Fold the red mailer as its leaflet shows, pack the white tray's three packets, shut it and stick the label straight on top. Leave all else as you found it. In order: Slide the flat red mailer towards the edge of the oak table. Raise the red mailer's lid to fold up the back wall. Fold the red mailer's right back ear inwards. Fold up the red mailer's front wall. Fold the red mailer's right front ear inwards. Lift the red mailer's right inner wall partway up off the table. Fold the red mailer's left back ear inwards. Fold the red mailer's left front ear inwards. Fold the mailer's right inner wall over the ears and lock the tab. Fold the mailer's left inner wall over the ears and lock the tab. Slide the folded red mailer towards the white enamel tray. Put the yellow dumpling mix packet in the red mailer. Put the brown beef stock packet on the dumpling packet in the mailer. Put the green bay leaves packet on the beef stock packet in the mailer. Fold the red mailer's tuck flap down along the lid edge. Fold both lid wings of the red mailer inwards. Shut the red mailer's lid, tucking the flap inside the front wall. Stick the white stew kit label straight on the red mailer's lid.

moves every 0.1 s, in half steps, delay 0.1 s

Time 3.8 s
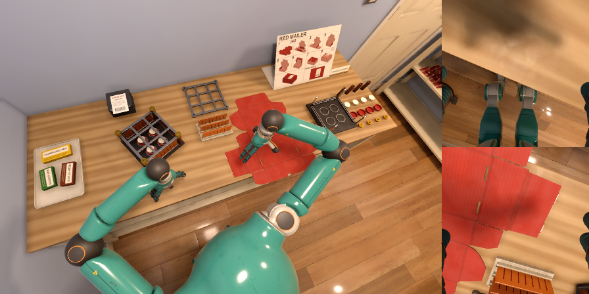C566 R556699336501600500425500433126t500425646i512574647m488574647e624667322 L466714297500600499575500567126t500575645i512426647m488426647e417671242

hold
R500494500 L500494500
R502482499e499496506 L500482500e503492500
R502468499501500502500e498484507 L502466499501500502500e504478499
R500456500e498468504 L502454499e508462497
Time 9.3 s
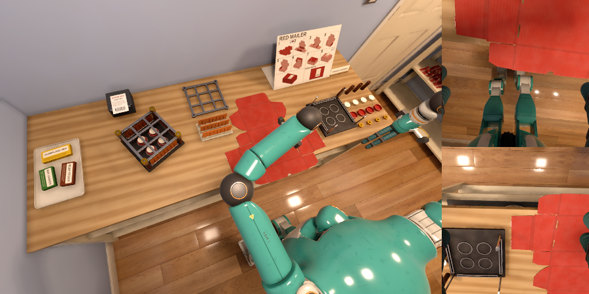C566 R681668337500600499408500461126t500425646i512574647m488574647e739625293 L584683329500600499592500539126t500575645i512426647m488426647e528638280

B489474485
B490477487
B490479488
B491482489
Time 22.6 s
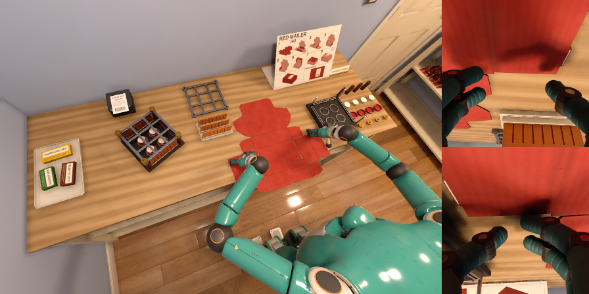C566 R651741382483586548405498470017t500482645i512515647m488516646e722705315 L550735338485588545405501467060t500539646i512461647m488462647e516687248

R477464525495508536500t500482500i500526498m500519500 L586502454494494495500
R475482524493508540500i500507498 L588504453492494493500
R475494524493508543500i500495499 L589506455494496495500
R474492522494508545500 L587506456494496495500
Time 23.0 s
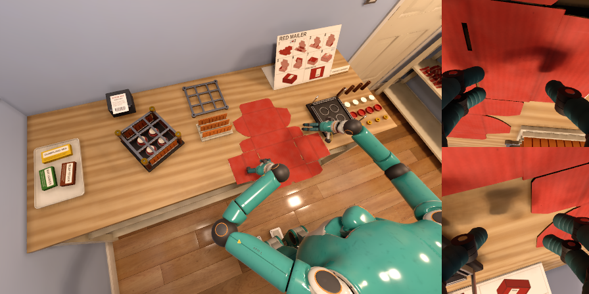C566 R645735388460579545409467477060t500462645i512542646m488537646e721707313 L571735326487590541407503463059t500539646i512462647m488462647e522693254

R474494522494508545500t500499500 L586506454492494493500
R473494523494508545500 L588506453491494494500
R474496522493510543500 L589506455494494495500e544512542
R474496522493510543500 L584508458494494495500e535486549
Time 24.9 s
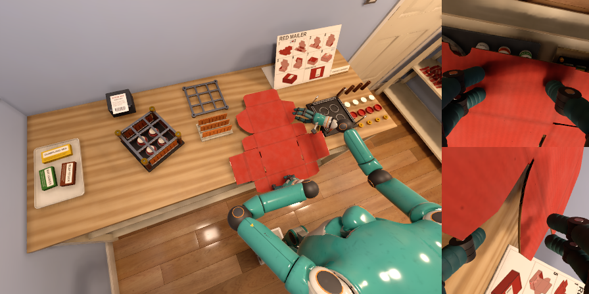C566 R627731401421540547452412494059t500461645i512538646m488537646e708717309 L600747310490594533410505456059t500539646i512462647m488462647e536700264

R453502511
R444500512
R448500512
R447500510
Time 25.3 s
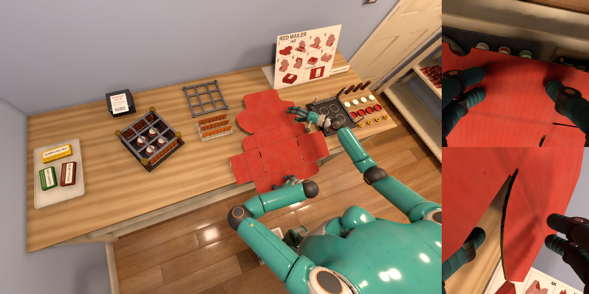C566 R617731404421539547453412494059t500461645i512538646m488537646e701715311 L600747310490594533410505456059t500539646i512462647m488462647e536700264

R450502510 L500496503
R470500507 L499468506
R491500502 L499440516506500501500
L501446544520500507500
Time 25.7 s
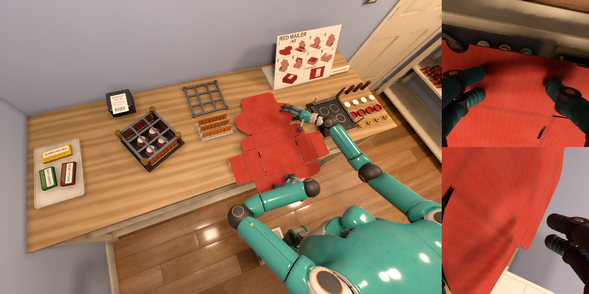C566 R609731405421540547452412494060t500461645i512538646m488537646e693712314 L600740312489593535410506457059t500539646i512462647m488462647e536697266

L503468573534500512500
R500502500 L502486589542500516500
L502498592545500516500
L502512582540500512500
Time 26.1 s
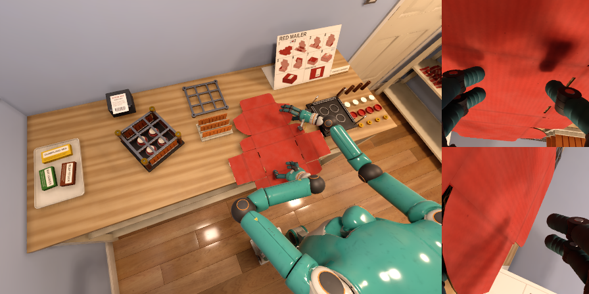C566 R609731405421540547453412495060t500461645i512538646m488537646e693712314 L600736330480578560409509458059t500539646i512462647m488462647e540694271

L501522564532502509500
L500534536519502505500
R500496497503498500500 L500538513
R505474486517488499500 L500530503
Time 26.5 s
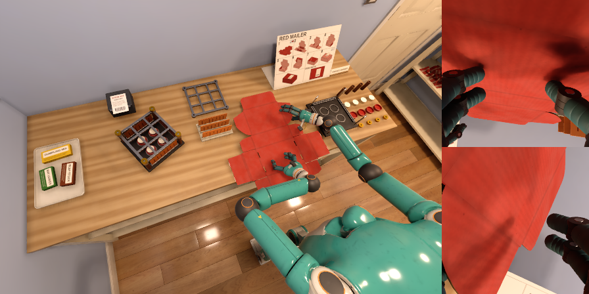C566 R609731405421539547453412494060t500461645i512538646m488537646e693712314 L600740340477566571409511461059t500539645i512462647m488462647e543697272

R509450476532476496500
R510444470539470495500
R509448468539468495500
R512454466539470495500
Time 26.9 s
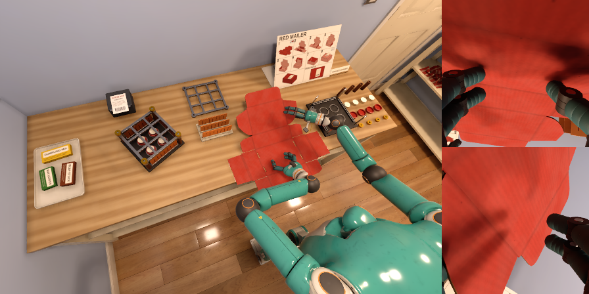C566 R611721399414530541455418465061t500460645i512538646m488537646e699713313 L601740340477565572409511461060t500539645i512463646m488462647e543698272

R513462465541470494500t500502500 Li500499501
R514470462541468494500t500503500
R517472459539468495500t500497500i500504500m500505500
R517476457539470495500t500493500i500508500m500509500 Li500498501
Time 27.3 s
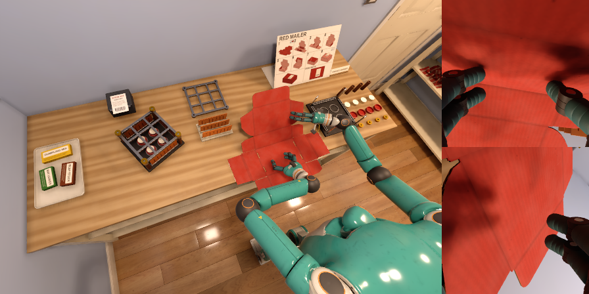C566 R614712389406522526466438429063t500459645i512539646m488538646e706714311 L601740340477565572409511461060t500539645i512463646m488462647e543698272

R517478457541470494500t500492500 Lt500498501
R519482453541468494500t500495500
R520484450539468495500t500495500i500504500m500504500
R521490449539470495500t500491500i500509500m500509500
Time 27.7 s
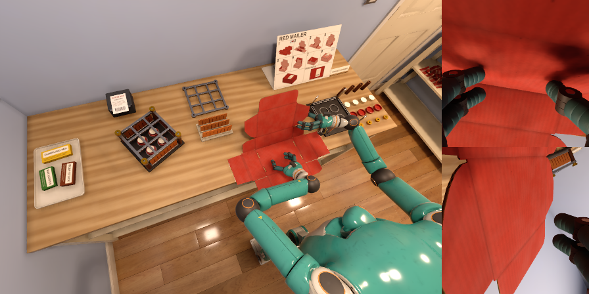C566 R619708377403520510483464408081t500449645i512546646m488546646e711715310 L601740340477565572409511460059t500539646i512463646m488462647e543698272

R523496447541468494500t500492500 Li500498501
R523504445541468494500t500494500
R526510442538470494500
R529514433530470490500t500492500i500509500m500509500
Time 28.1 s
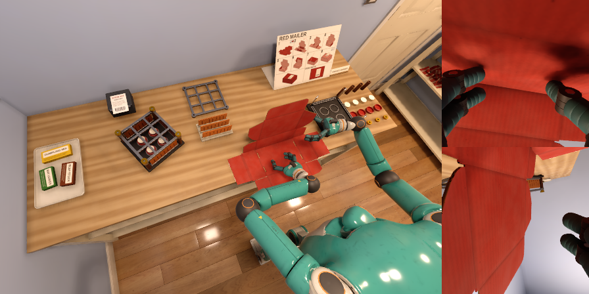C566 R624708366403523496502491400098t500439645i512554646m488554647e715716308 L601740340477565572409511460059t500539646i512463646m488462647e543698272

R531520421523474485500t500499500i500503500m500503500
R531526416513478480500t500493499i500509500m500509500 Lt500498500i500497501
R530534417503482475500t500489498i500512500m500512500
R529548423501482472500t500491500
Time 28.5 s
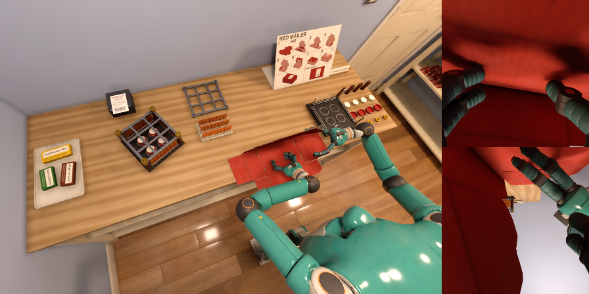C566 R631713348408536482520504402114t500430644i512562647m488562647e724717303 L601740340477565572409511460059t500539646i512463646m488462647e543698272

R525550441501484474500t500503502i500501500m500501500
R502510499499498496500i500497500m500497500
R475466557496512518500t500508502i500496500
R464452588493518528500i500490500m500491500
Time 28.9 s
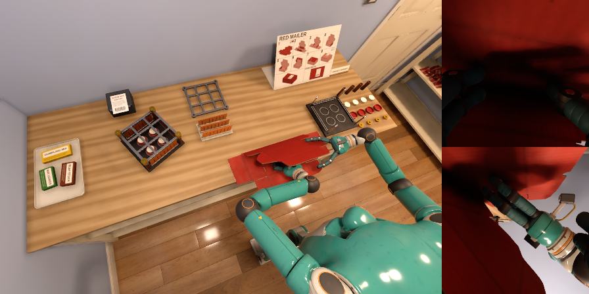C566 R633716343411542479524502403119t500430645i512566647m488566647e728717301 L600740340477565572409511461059t500539645i512462646m488462647e543698272

R461460598491522527500t500501501i500488500m500489500
R460472599481528522500i500489500m500489500
R460482596471532517500i500489500m500489500
R463490586461536512500i500488500m500489500
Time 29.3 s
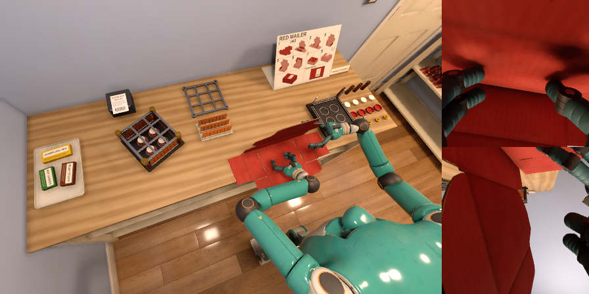C566 R624709364403524493505491401106t500430646i512552647m488553647e716716307 L600740340477565572409511461059t500539645i512462646m488462647e543698272

R467496575456538508500i500488500m500489500
R471502570454540505500i500489500m500489500
R473510566452538504500t500508501i500499500m500499500
R474516565452538506500t500510501i500501500m500501500
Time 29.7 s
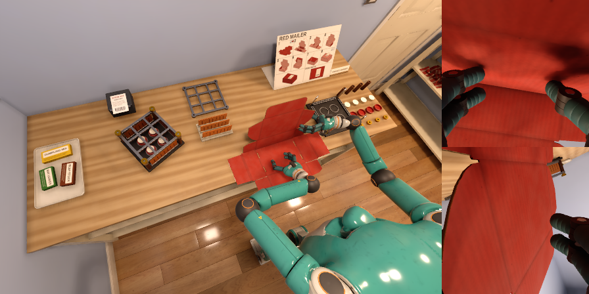C566 R618709378403521511482462409093t500431646i512541647m488542647e711716309 L600740340477565572409511461059t500539645i512462646m488462647e543698272

R477518558456536506500t500513500i500497500m500497500 L497520500
R485512537472522503500t500510500i500495500 L493500500490502497500
Rt500508499i500493499m500493499 L485478504481504495500e480466507
Rt500507499i500494499m500493499 L477470510464506492500t500501500
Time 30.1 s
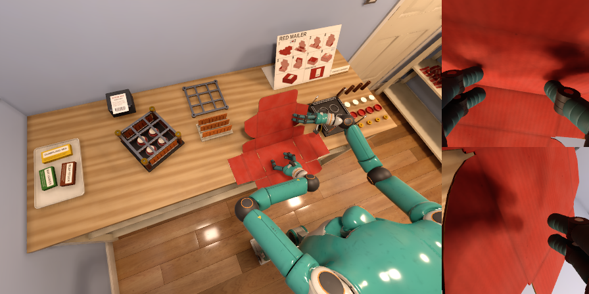C566 R614712389406522524467439428075t500446647i512537647m488539647e706715311 L599739340479571567408510461059t500537646i512460647m488462647e541695272

Rt500507499i500493499m500493499 L475476514450510490500i500501500
R500502500t500508500i500492500m500492500 L474488515443512488500i500502499
Rt500508500i500492500m500492500 L475494517442512487500
Rt500508499i500492499m500492499 L479506516449510486500
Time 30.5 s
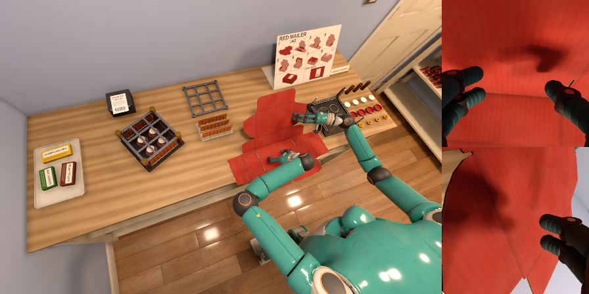C566 R614711389406522525467440427060t500454646i512530646m488531646e706715311 L594735343488591540406503466059t500538646i512461647m488462647e539686275

Rt500506500i500509501m500508501 L486520511460508490500
Rt500505500m500510501 L492538506476506495500
L495544504
L497532500
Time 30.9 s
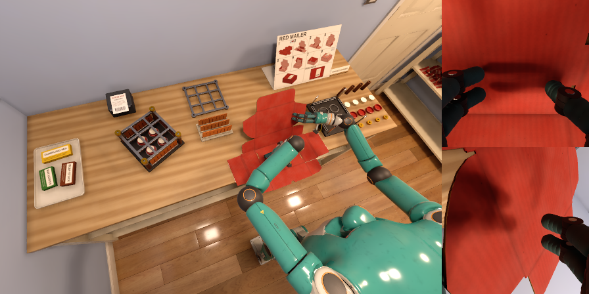C566 R614711389406522525467440427058t500462646i512536647m488536647e706714311 L592741345495598517404501471058t500538646i512463645m488462647e543684279

L496522498
Li500499502
Li500498502
Li500498503
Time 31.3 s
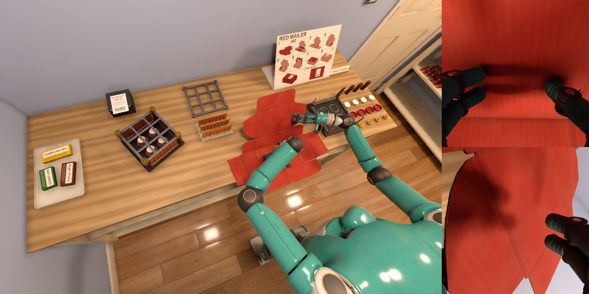C566 R614711388406522525467440427058t500462646i512537647m488537647e705714311 L592741345496598517404502471058t500539645i512464645m488462647e543684279

Rt500499500
Li500497503
R498500504
Li500496503
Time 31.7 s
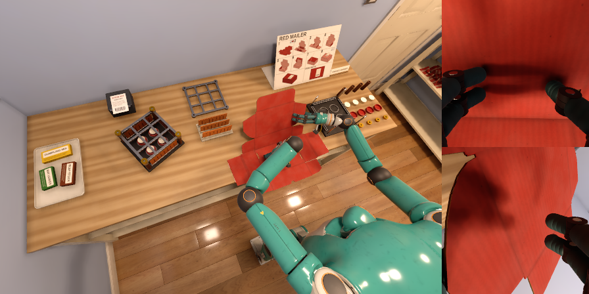C566 R614711388406522525467440427059t500461646i512537647m488537647e705715311 L592741345497598517404502471058t500539645i512464645m488462647e543684279

hold
hold
R540504522496504495500 Li500495503
R579508541494504489500
R590512539502492476500 Lt500501500i500495503
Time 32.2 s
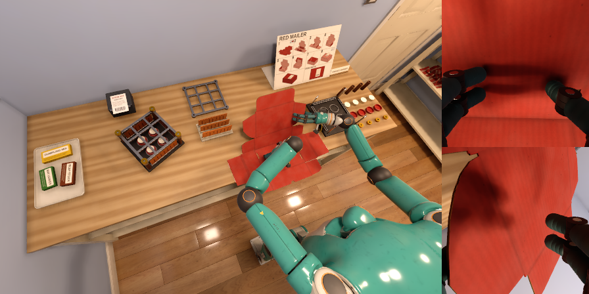C566 R617712390406524525465440428059t500461646i512537647m488537647e707714312 L592741345497598517404503471058t500539645i512464646m488462647e543684279

R577516525514480462500 Li500494503
R554528502517476459500
R533544480515478463500 Li500493503
R520558464514482469500 Li500493503
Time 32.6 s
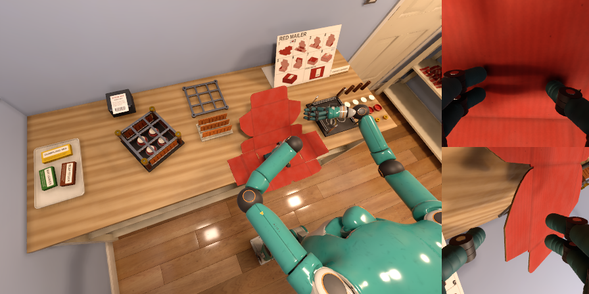C566 R635718393413547516461456419059t500461646i512537647m488537647e716704317 L592741345498598517404503471059t500539645i512464646m488462647e543684278

R516564455514482472500 Li500492503
R515568451513482470500
R513562455514482472500
R507540472508490484500
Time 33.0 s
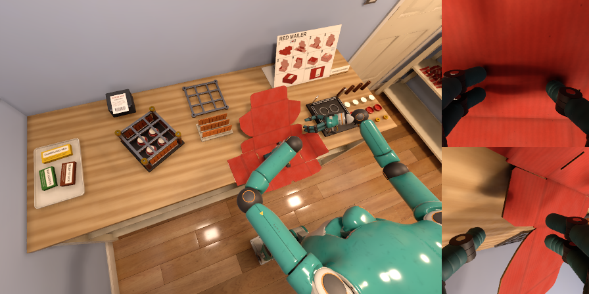C566 R639732383424564511465474410059t500461646i512537647m488537647e722707313 L592740345498598517404503471059t500539645i512464647m488462647e543684278

R502514493501496494500 Li500491502
hold
R500500503500500500500
Li500491502
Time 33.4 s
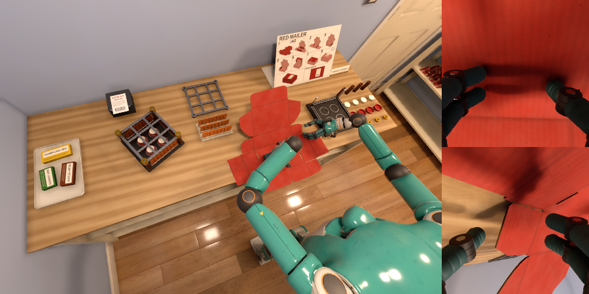C566 R640735380426567510467477408059t500461646i512537647m488537647e722707313 L592741345498598517404503471059t500539645i512463647m488462647e543684278

Li500491502
R496502505497500500500
R478506511486498501500
R460508513472494503500 Li500490502
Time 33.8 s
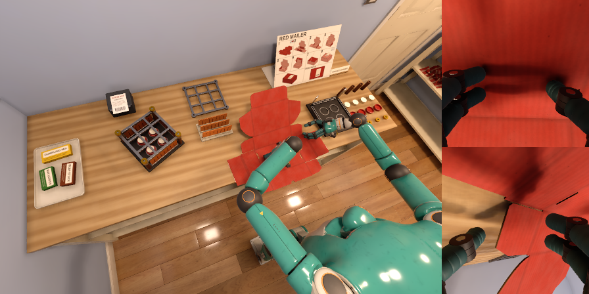C566 R640735380427567510467477408059t500461646i512537647m488537647e722707313 L592741345498598517404503471059t500539645i512463647m488462647e543684278

R462506499474486502500
R478502484482478499500
R497500482490470497500
R508498484497466500500
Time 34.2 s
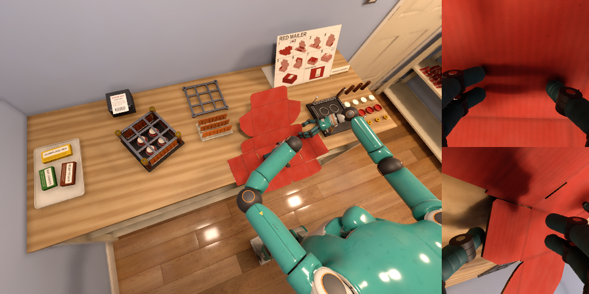C566 R633736379426566490477461411059t500461646i512537647m488537647e711702320 L591741345498598517404503471060t500539645i512463647m488462647e543684278

R512496483500464500500 Li500490502
R513492475500464500500
R508482454503472500500
R495474434507482502500
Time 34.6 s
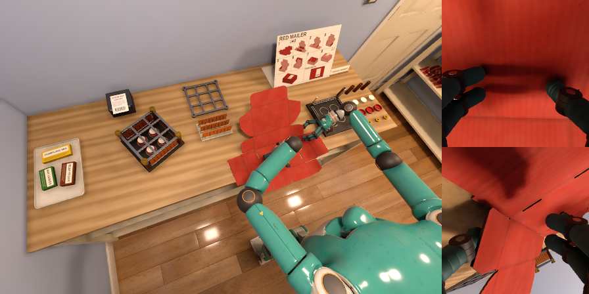C566 R635734374431566470501460408060t500461646i512537647m488537647e706697324 L591741345498598517404503471060t500539645i512463646m488462647e543684278

R471474429514488505500e542530473
R445482438520490507500t500502500
R426500459523488510500
R416522479522488509500
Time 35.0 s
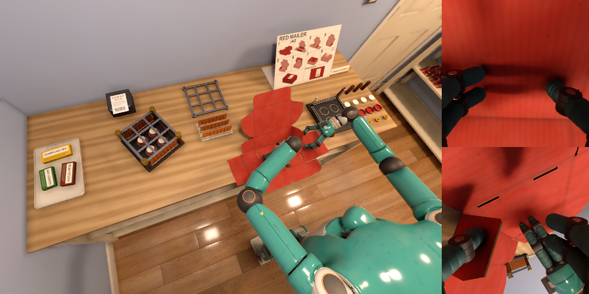C566 R630729360432568470512471405061t500460646i512537647m488537647e713703319 L591741345497598517404503471060t500539645i512463646m488462647e543684278

R421540505518490507500t500502500
R439546522514494505500 Li500489502
R492506516500502500500
R548458504486508495500t500500499
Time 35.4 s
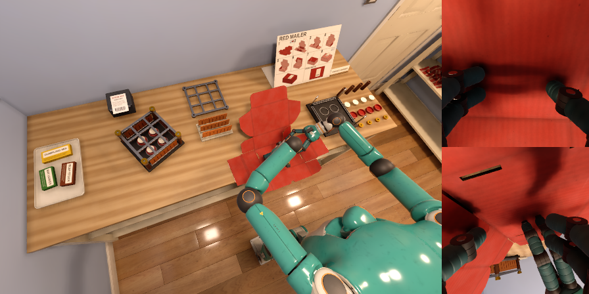C566 R613736359431568475521485403058t500462646i512537647m488537647e702706319 L591741345498598517404503471060t500539645i512462646m488462647e543684278

R574446504478512494500 Lt500499500
R571462504470516493500t500499500 Li500490502
R559482482462524496500
R551496458459532499500
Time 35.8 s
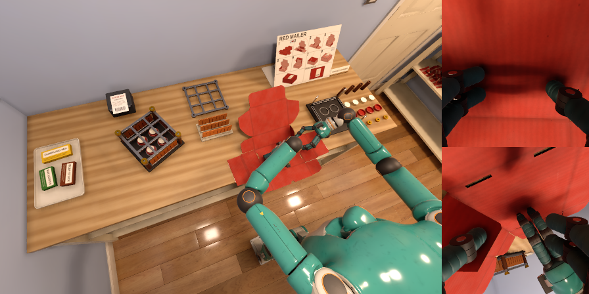C566 R626727359431566470511469405058t500462645i512537647m488537647e711703319 L591741345497598517404503471059t500539645i512462646m488462647e543684278

R546506442457538500500
R543508437458540502500
R542510433457540503500
R540510434457540503500
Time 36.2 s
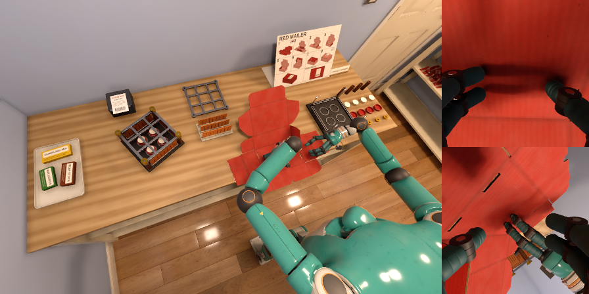C566 R637727345422556472483439423059t500462645i512537647m488537647e730714303 L591741345498598517404503471059t500539645i512462646m488462647e543684278

R540508434456540501500
R540508434456538501500
R542510433457538503500
R540510434457540503500
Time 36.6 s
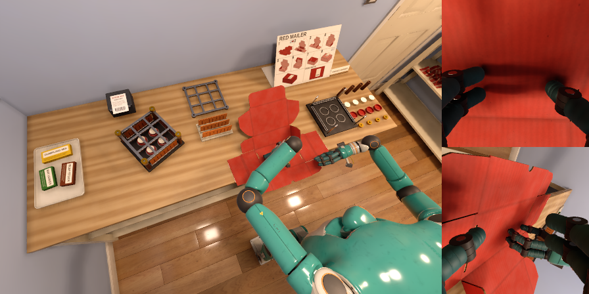C566 R645728332415549480466420450059t500462645i512537647m488537647e740718289 L591741345498598517404503471059t500539645i512462646m488462647e543684278

R534514436458542502500
R524520439461542502500
R496536455472538503500
R466548475484534502500
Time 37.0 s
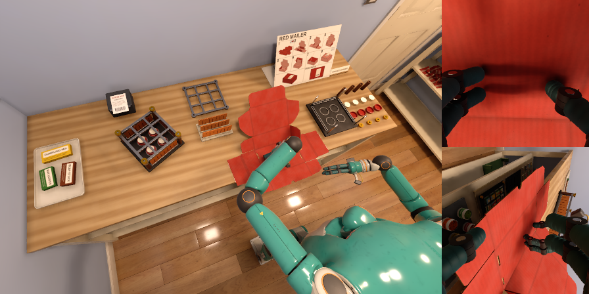C566 R652731316410543496457410493059t500462645i512537647m488537647e751722261 L591741345497598517404503471059t500539645i512462646m488462647e543684278

R442552494493530500500
R432548509498528501500
R434530523500524500500
R443506531500518497500
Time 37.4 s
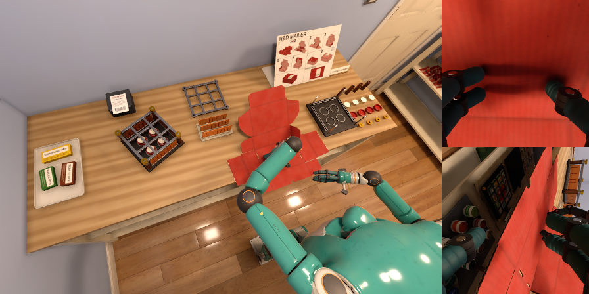C566 R639741316410542515459409507059t500462645i512537647m488537647e740730255 L591741345498598517404503471059t500539645i512462646m488462647e543684278

R458474527499508496500
R470448520498500494500
R477430525498490491500
R478422540499484488500t500501500e474480618
